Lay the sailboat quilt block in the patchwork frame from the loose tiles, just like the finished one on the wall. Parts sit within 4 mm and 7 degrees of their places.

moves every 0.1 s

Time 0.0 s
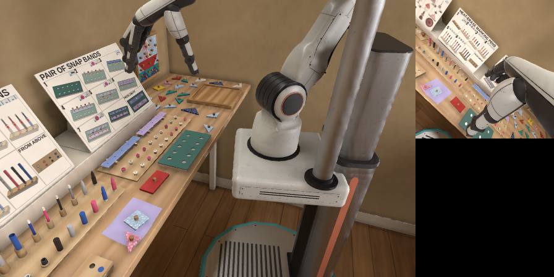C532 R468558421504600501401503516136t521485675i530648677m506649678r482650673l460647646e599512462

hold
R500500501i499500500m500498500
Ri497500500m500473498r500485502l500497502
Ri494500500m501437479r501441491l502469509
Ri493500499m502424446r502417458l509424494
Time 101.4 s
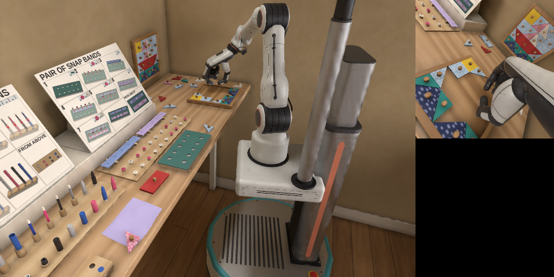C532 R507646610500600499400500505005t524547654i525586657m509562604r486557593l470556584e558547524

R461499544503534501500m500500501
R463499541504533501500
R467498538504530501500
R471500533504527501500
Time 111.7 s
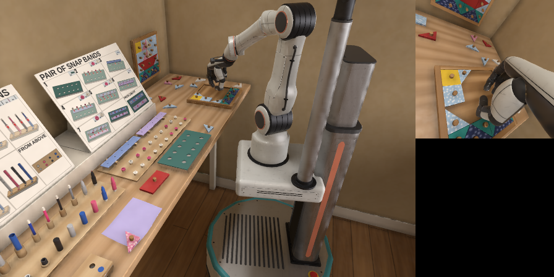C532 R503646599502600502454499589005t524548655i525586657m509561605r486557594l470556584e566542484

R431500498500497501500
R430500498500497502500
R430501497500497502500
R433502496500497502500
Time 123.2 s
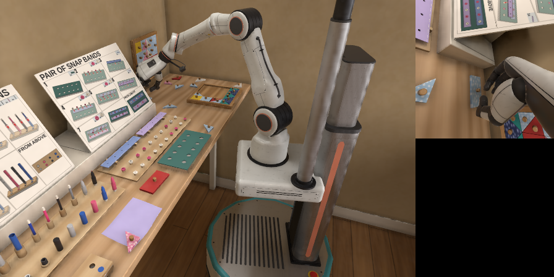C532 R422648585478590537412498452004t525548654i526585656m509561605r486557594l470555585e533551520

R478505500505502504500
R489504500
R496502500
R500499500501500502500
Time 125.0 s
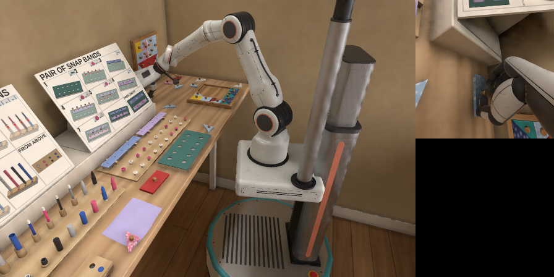C532 R415659586476588542411497454001t524550654i526584657m509561605r486557594l470555585e528555523

Rt500504500i500495500
Rt500498500i501495500
Rt500499500i500499500
Rt500501499i500499499m500500497r500501497l500500498
Rt500504499i500499499m500500496r500500496l500501497
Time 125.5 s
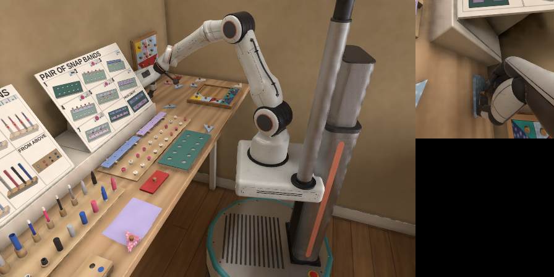C532 R414659586475588542411497454000t524550654i526580657m509562604r486557592l470556583e528555523

R501494499m500500496r500500496l500500496
R502487499m500500496r500501497l500501497
R503478501500501501500i500498499r500501497
R506473504500504500500
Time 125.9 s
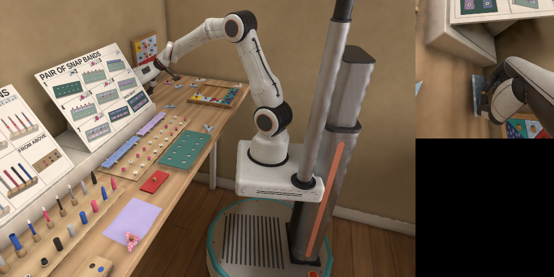C532 R415653586475587542411496455000t524551654i526580657m509562599r486558588l469557580e529553521

R515473510500508500500
R524477516500512500500
R535485523500518500500
R543493527500522500500
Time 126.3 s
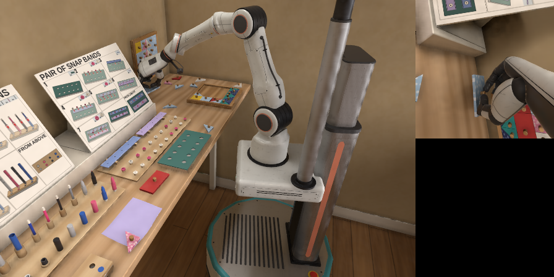C532 R424645593483588545404496471000t524551654i526580657m509562599r486558588l469557580e537549517

R550498529500525500500
R553500528500526499500
R552500525501525499500
R549499522501523499500
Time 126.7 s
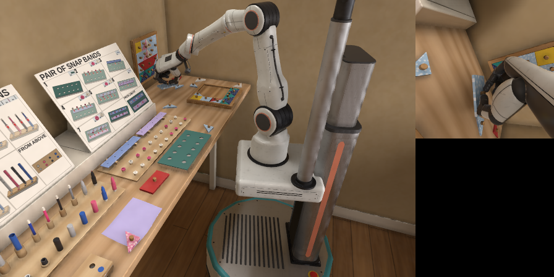C532 R448644607502588547401495512000t524551654i526580657m509562599r486558588l469557580e546545511

R544499518501521499500
R539500515501518498500
R535500513501516498500
R534500513501516498500
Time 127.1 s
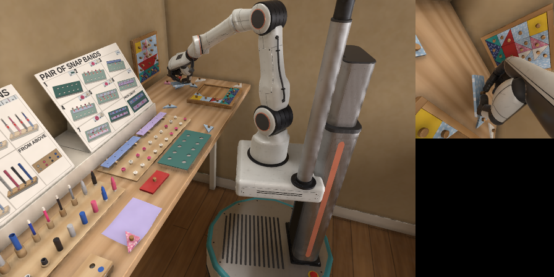C532 R465644614515588545408496538000t524551654i526580657m509562599r486558588l469557580e551543506

R534500512501516499500
R532499510500515499500
R533498510500515499500
R538500511501517498500
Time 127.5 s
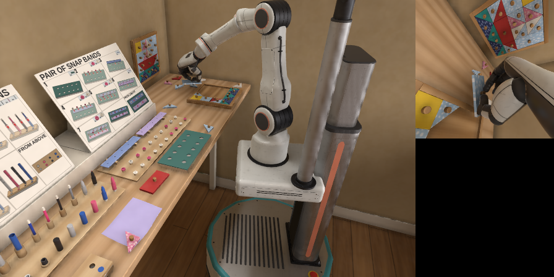C532 R479645620524588540419496558000t524551654i526580657m509562599r486558588l469557580e553543504

R543501511501520498500
R546500510501521498500
R544499508500520499500
R538502505500517499500
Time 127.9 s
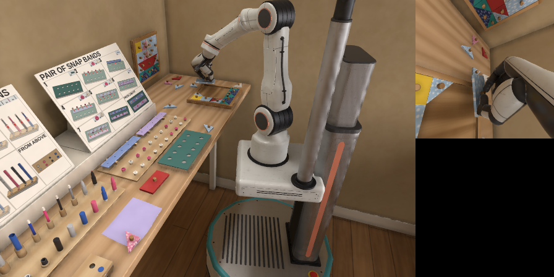C532 R498645624535589531440496580000t524551654i526580657m509562599r486558588l469557580e556542502

R528509503501512498500
R517515501501507498500
R508516500500504498500
R502511500
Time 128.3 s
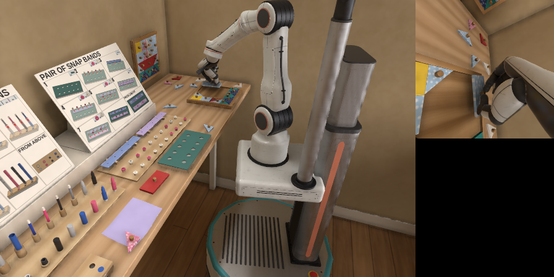C532 R504651625539588528447496585000t524551654i526580657m509562599r486558588l469557580e555542503

R500506499
hold
hold
R500501500500504500500
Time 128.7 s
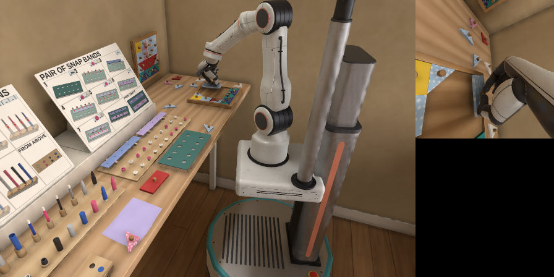C532 R505652625539588527448497585000t524551654i526580657m509562599r486558588l469557580e555542504

R500504500500507500500
R500506500500506500500
R500506500
R499503502
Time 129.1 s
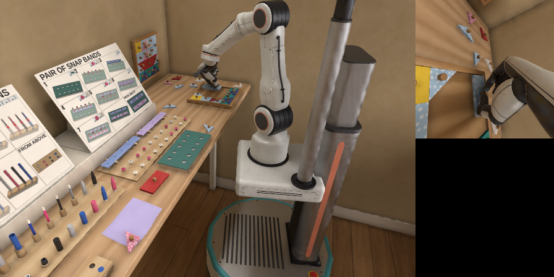C532 R505655625541588524454497589000t524551654i526580657m509562599r486558588l469557580e553543506

R498501504
R498500504
R500501501
Rt501502499l501500499
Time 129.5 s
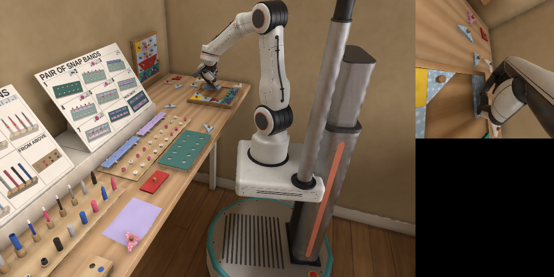C532 R504655626541588524454497589000t524551654i526580656m509562599r486558588l469557580e552543508

Ri500499500
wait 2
Rt500501500
Rt499500500i500500499
Rt500499500i500501500
Rt500498500i500502500
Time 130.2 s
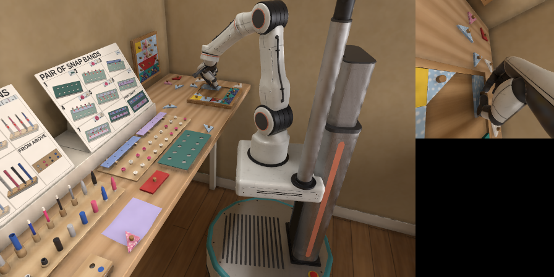C532 R504655627541588525454497589000t524549655i526581657m509562599r486558587l470557579e552543508

Rt501497500i500503500
Rt500497500i499503500
Rt500499500i499503500m500500502r500500502l500499502
Rm500500503r500500503
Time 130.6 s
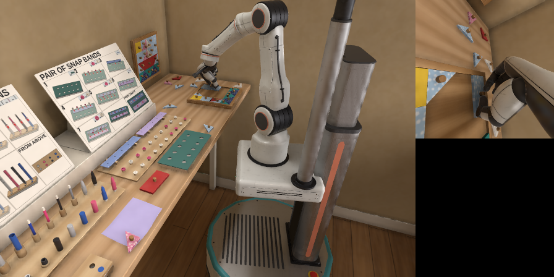C532 R504655627541588524454497589005t524547655i525584657m509562599r486558588l470556579e552543508

R500497499t500501500m500500503l500499503
R500492499i500501500m500500503r499500503l500500502
R497486500m499500503r499500503l500500503
R492482502499500502500m499500503r500500503
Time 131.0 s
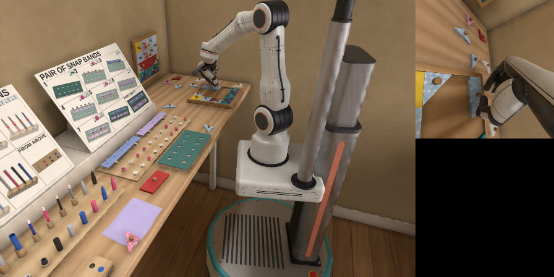C532 R503651627541588524454497589005t524548655i525586657m509561604r486558592l469556583e553543507

R485483504498500504500m500501502l501500502
R477488506497500506500
R468495508495500508500
R462499510494501511500
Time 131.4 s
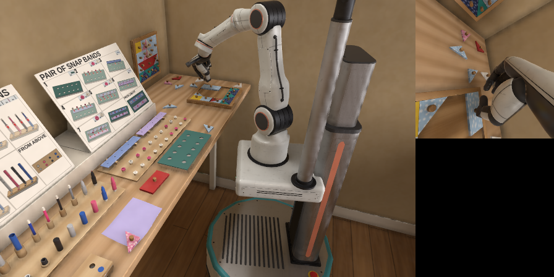C532 R491647630532593519455498589005t524548655i525586657m509562605r486558594l470556585e550544510

R459500511494501512500
R458499511494501513500
R458498511494500513500
R460499510494500513500
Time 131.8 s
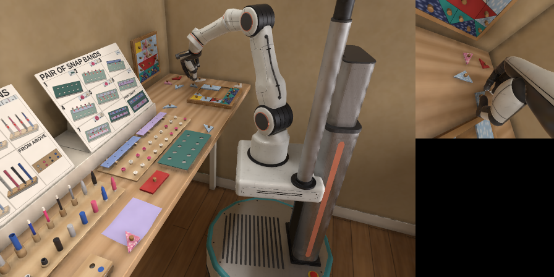C532 R471647634515598509456499590005t524548655i525586657m509562605r486558594l470556585e544548519

R463500510495501512500
R469501509496501510500
R477503506497500508500
R485506504499500506500
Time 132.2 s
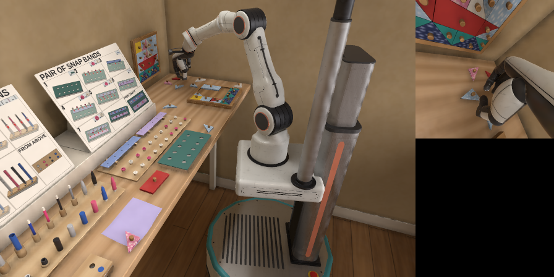C532 R458648637503600502457500590005t524548655i525586657m509562605r486558594l470556585e538552526

R493505502500500504500
hold
hold
hold
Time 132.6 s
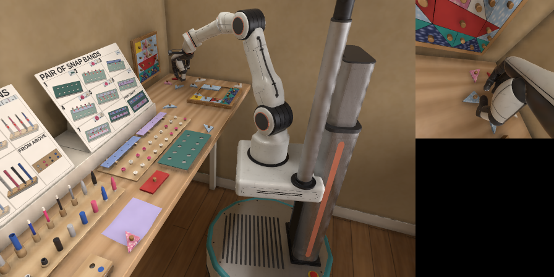C532 R456649637501600502457499590005t524548655i525586657m509562605r486558594l470556585e538553527

hold
R499508498
R497516497
R496519497
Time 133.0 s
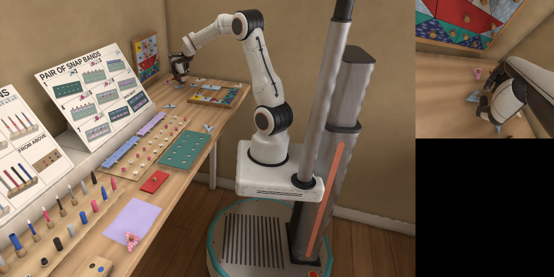C532 R455653637501600502457499590005t524548655i525586657m509562605r486558594l470556585e537553528

R496516498
R498513498
R500508498
R501503499
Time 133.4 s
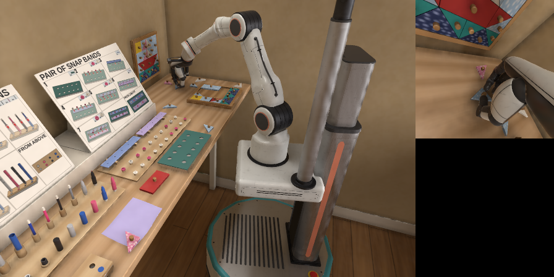C532 R455658637501600502457498590005t524548655i525586657m509562605r486558594l470556585e535555529

hold
hold
Rt500505500i500495500
hold
Rt500500501i500495500
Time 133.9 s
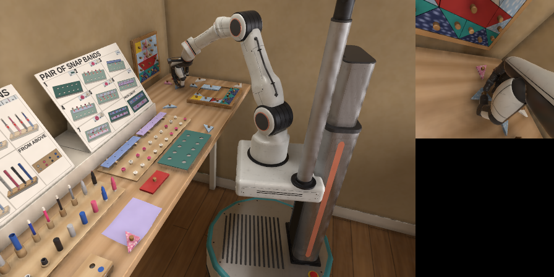C532 R455658637501600502457498590000t524551655i526582656m509562605r486558594l470556585e535555529

Rt500498500i500495500
Ri501495500
Rt500501499i500500499
Rt500503499i500501499m500500497r500500497l500500497
R501497498t500504499i500499499m500500496r500500496l500500496
R501491499i500498500m500500495r500500496
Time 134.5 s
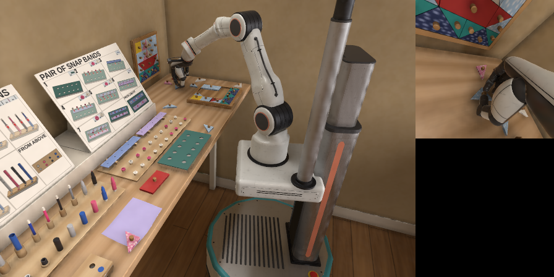C532 R455658637501600502457499590000t524550654i526580656m509562602r486558591l470556582e535555529

R502483499500501500500r500501497l501501498
R504476497500502500500
R510474494500503500500
R519476490500506500500
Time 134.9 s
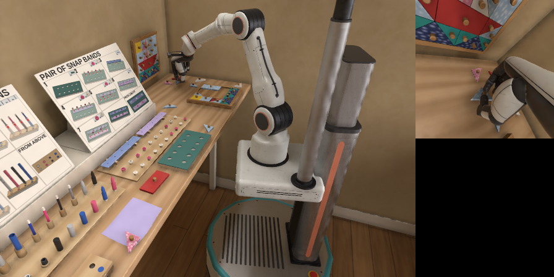C532 R457649636501600502460498591000t524550654i526580656m509562600r486558588l470557580e538552526

R530484486500510500500
R539492480500514500500
R545498477499516500500m500500499r499500499l500500499
R546499475499516499500
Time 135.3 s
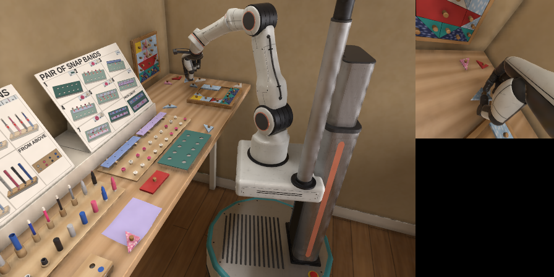C532 R472645629499600502478498597000t524550654i526580656m509562599r486558588l470557580e546546515

R544500476499515498500
R538501479500513498500
R530506483499511498500
R521512488499508499500
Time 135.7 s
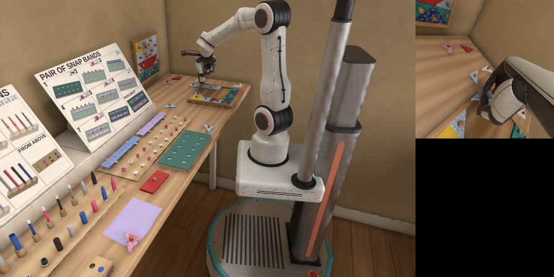C532 R488645621500600503496497600000t524550654i526580656m509562599r486558588l470557579e554543504

R512516494499504499500
R505515497
R501511499
R500504499500500499500
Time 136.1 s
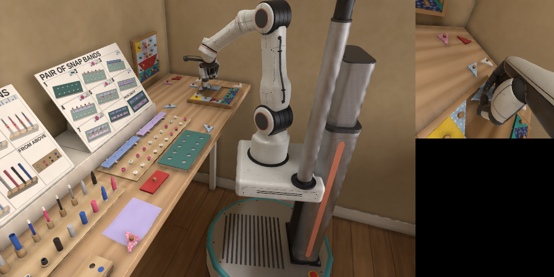C532 R492652619501600502501498600000t524550654i526580656m509562599r486558588l470557579e554543505

hold
hold
hold
R500500500500501500500
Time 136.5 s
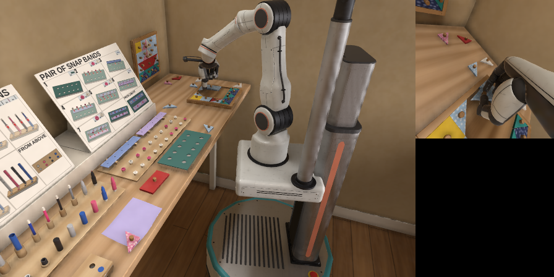C532 R492652619501600502501498600000t524550654i526580656m509562599r486558588l470557579e553543505

R500501499500503500500
R500504499
R500506499
R499505502
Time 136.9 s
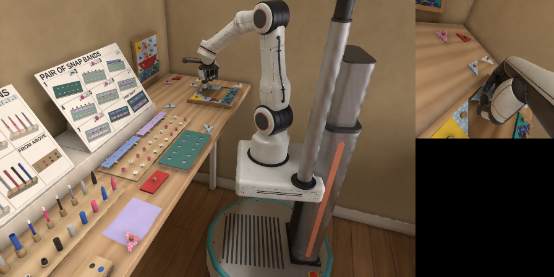C532 R492654619501600501504499600000t524550654i526580656m509562599r486558588l470557579e553543506

R497501505
R498500505
R500501502
Rt501502500
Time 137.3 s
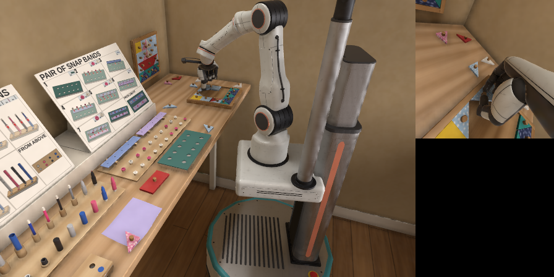C532 R491655621501600501504499600000t524550654i526579656m509562599r486558588l470557579e552543507

hold
hold
R500500500
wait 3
Rt501502500
Rt500501500i500499500
Rt500499500i500501500
Rt500498500i500502500
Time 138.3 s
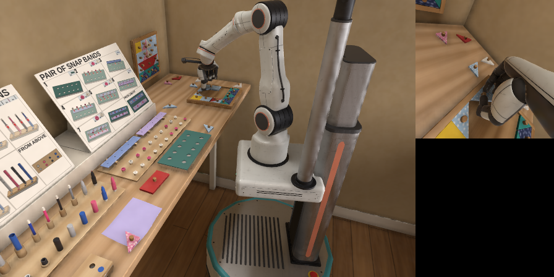C532 R491654621501600502504498600001t524548655i526579657m509562599r486558588l470557579e552543507

Rt500498500i500503500
Rt500498500i499503500
Rt500498500
hold
